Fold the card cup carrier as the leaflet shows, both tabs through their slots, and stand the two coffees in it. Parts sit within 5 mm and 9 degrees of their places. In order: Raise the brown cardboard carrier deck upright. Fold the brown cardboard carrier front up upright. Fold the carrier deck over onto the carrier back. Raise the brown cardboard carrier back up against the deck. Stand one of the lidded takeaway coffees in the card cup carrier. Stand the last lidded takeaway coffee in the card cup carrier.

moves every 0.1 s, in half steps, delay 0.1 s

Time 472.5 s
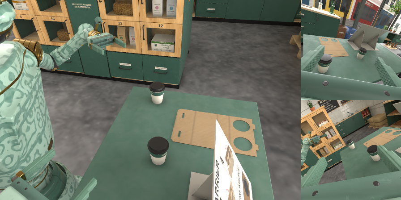C539 R450605322548507587584523451110e389663288 L453606472571507430431490429110e354642511

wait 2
B500502498
B500505495
L499500502 B499507493
B499509492
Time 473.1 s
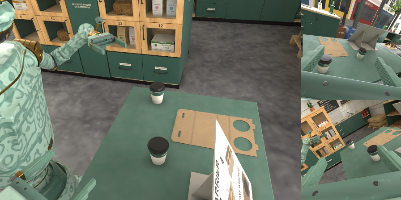C539 R449605322549507587584523451110e387663289 L454606472570507429430490429110e355642513

B499511490
B499514487
B499516485
B499518483
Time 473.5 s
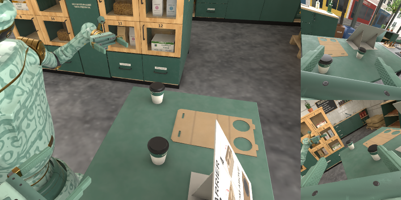C539 R447605324552507585582523448110e384663292 L455606474568507427428490431110e358642517

B498520481
B498522479
R497498501 B498524477
B498526475
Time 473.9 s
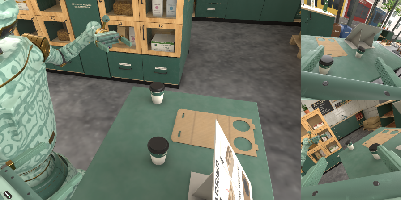C539 R440605327557507582579523443110e374663301 L459606476563507423424490436110e366642527

B498529473
B498531472
B498532470
B498534468
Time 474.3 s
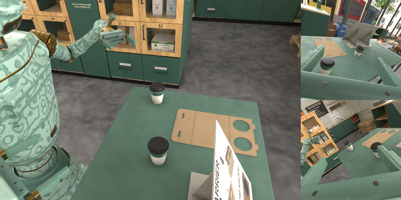C539 R433605333564507577574523436110e364663313 L464606480556507418418490443110e376642539

B498536466
B498538464
B498540462
B498542461
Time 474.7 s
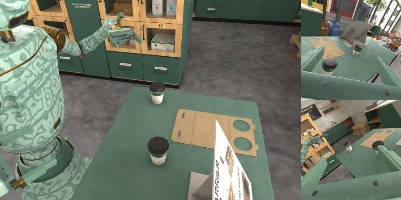C539 R424605341572507569566523429110e354663328 L471606483547507412413490452110e390642552

B498543460
B498544458
B498546456
B497548455
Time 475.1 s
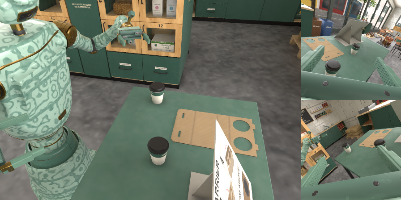C539 R416605349579507561558523422110e346663342 L478606486537507407408490462110e403642562

B497549454
B498550453
B498552451
B497553450
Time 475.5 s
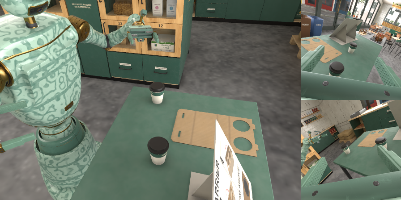C539 R406605364588507547545523414110e335663371 L490606489522507403403490477110e431642577

B497554449
B498555449
B498556448
B498556446
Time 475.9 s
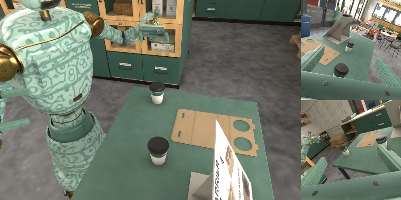C539 R399605379594507533531523408110e330663398 L501606489506507400401490493110e457642586

B498557445
B497559445
B497559445
B498559444
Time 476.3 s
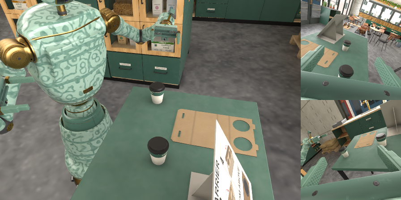C539 R393605397598507516514523404110e329663427 L513606488489507401401490510110e486642591

B498560443
B498560444
B497561444
B497561443
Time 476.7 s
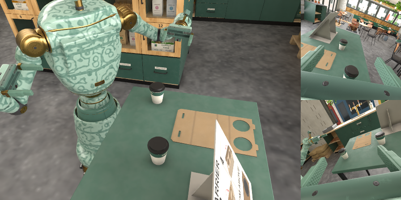C539 R391605416600507499498523403110e333663457 L525606485472507404404490527110e516642591

B498560443
B498561442
B498561442
B498561443
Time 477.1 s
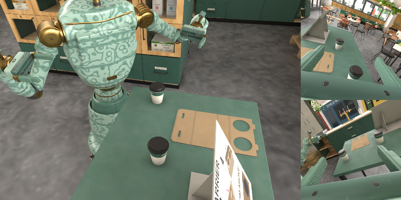C539 R393605435598507481480523405110e343663486 L536606479456507411411490544110e546642585

B497561443
B497560443
B498560444
B498559444
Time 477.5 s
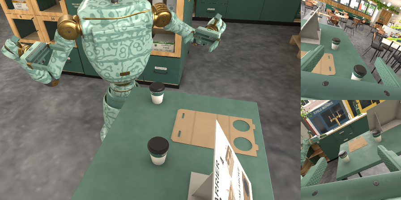C539 R397605452594507466466523409110e353663507 L545606473442507419418490557110e568642577

B498559444
B497559445
B497558446
B498557447
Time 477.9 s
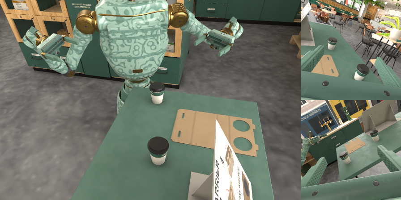C539 R405605471586507449449523417110e375663536 L555606463428507431431490572110e601642559

B498556448
B498555448
B498554449
B497553450
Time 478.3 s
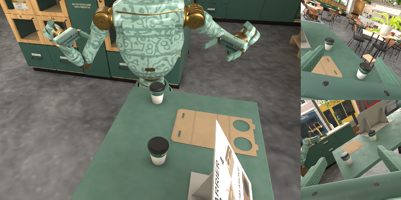C539 R415605485576507436436523427110e396663554 L562606454418507444443490582110e622642541

B497551451
B498550452
B498549454
B498548455
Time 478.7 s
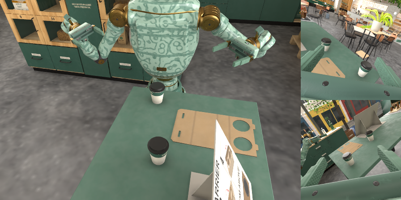C539 R426605497566507425426523437110e417663568 L566606444410507457456490589110e639642522

B498546456
B497545458
B497543460
B498542461
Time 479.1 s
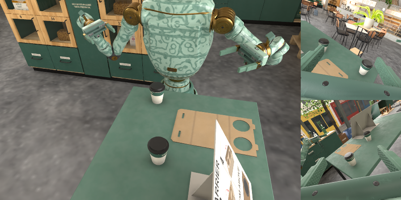C539 R436605505557507418419523446110e432663576 L569606436406507468467490594110e648642507

B498540462
B498538464
L499498502 B498536466
B498534468
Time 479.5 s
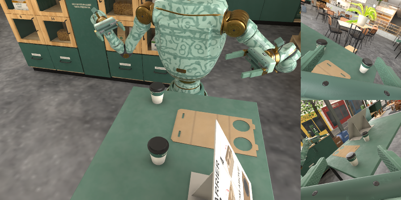C539 R448605513545507411413523457110e456663584 L571606427402507480480490597110e659642485

B498533469
B498531471
B498528473
B498526475
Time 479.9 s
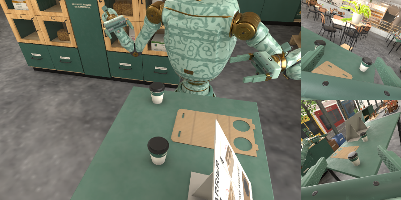C539 R456605517538507408409523465110e467663586 L571606421401507488488490599110e664642473

B498525477
B498523479
B499520481
B499518483
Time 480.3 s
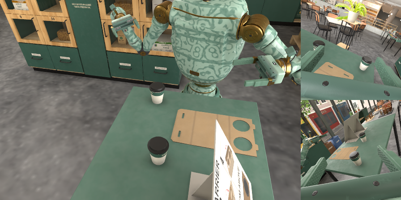C539 R463605520531507405407523471110e480663588 L571606415400507496495490599110e667642462

B499516485
B499514487
B499511489
B499509491
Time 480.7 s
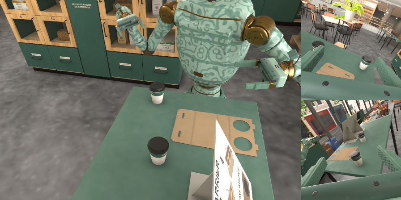C539 R469605522526507404406523476110e489663589 L571606412400507501500490599110e669642452

B499507494
B500505496
hold
hold
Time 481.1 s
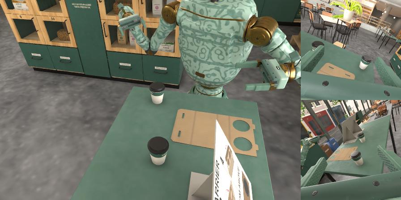C539 R470605522524507403405523478110e492663589 L571606410400507503502490599110e670642450

hold
hold
hold
hold
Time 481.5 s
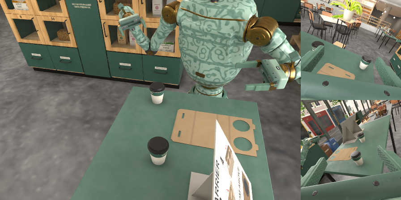C539 R470605522525507403405523478110e492663589 L571606410400507502502490599110e670642450

hold
hold
R503494495496496502500
R509488489490492505500e496502491
R513480482484488507500e496504488
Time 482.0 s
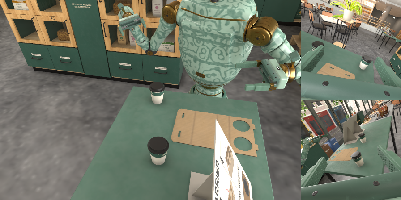C539 R471604521527504404406520474110e491663588 L571606410400507502502490599110e670642450

R520472475476482508500e492504479
R525464468469478509500e489504472
R528454466461476509500e488504467
R531446465454474509500e488504459
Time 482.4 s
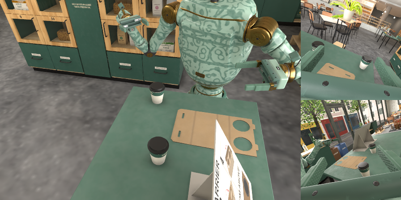C539 R476596514543485411410506456110e488664582 L571606410400507502502490599110e670642450

R532438464449474506500e486504454
R532432464446476499500e485502448
R529426464445478494500e484500446
R524424461445480487500e485498441
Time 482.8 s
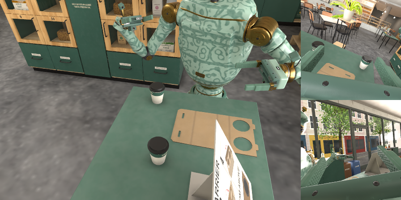C539 R482583507557458429419487443110e486664574 L571606410400507502502490599110e670642450

R520428453447482479500e484496438
R514432443456486472500e485492437
R513440430468488468500e486488435
R516452413480492464500e486486435
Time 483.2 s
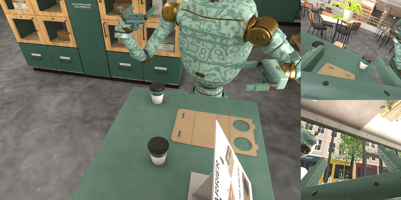C539 R486568495554428457424479439110e482663561 L571606410400507502502490599110e670642450

R523468394494496464500e487484438
R537484380507498469500e488480440
R555504367521500478500e488476443
R573528360533502488500e489474446
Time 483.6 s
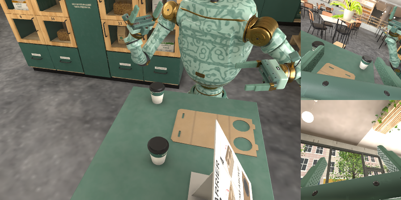C539 R493562470537416460423496437110e479659546 L571606410400507502502490599110e670642450

R592550360542504498500e489472450
R608572369547504508500e488470455
R615592383549504519500e488468459
R615608402549502528500
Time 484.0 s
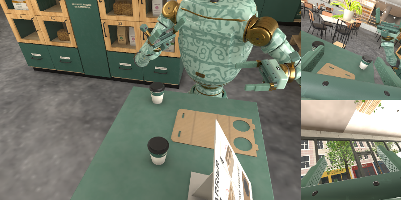C539 R518577437537436433420515442110e477652532 L571606410400507502502490599110e670642450

R611618423546500536500
R602622443542498538500e489470469
R588620461537498539500e493474474
R576614477532496539500e492474479
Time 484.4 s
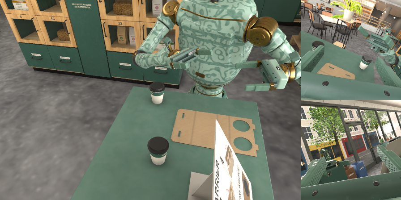C539 R538600425549467419417512445110e476647526 L571606410400507502502490599110e670642450

R557598488528496534500e492476483
R541580495522496528500e492480486
R529560499515496521500e493484489
R518538502510496514500e494488491
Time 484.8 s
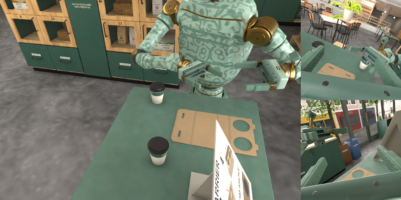C539 R550622422556495417417502444110e476643522 L571606410400507502502490599110e670642450

R508516503505498508500
hold
hold
hold
hold
